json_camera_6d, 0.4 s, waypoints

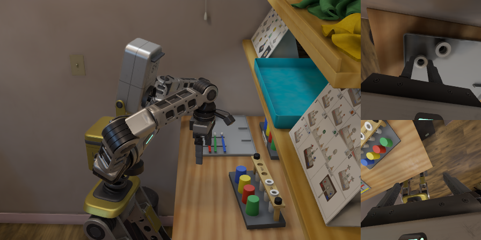R 76 100 1345, 1 89 46, -29 44 -85, 110. L 126 -10 2349, 1 89 46, 99 5 -12, 32. Base. Camera 1932, -1 -89 -46
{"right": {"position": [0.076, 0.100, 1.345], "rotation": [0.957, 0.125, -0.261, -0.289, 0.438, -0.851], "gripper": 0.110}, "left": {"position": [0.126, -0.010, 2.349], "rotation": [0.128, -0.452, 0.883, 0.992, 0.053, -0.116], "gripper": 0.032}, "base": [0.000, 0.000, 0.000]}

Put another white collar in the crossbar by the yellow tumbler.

{"right": {"position": [0.077, 0.099, 1.346], "rotation": [0.957, 0.125, -0.261, -0.289, 0.438, -0.851], "gripper": 0.110}, "left": {"position": [0.164, -0.011, 2.213], "rotation": [0.129, -0.452, 0.883, 0.992, 0.052, -0.118], "gripper": 0.026}, "base": [0.000, 0.000, 0.000]}
